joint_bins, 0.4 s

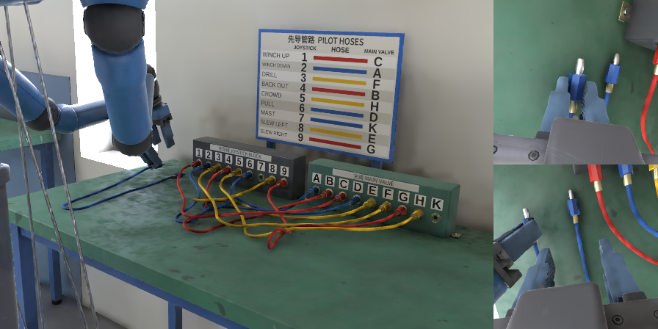R joints -23 36 83 -14 -104 39, 647 -31 133, 32 -13 -94, -36 -93 0, 51. L joints -6 43 49 32 -78 -10, 710 31 42, 18 -54 -82, -28 -83 48, 17. Torso joints 676. Base. Camera -868 -783 495, 92 29 -25, 31 -95 2

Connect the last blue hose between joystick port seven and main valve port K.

136 133 88 131 164 130 91 128 128 128 128 128 128 1 128 128 128 128
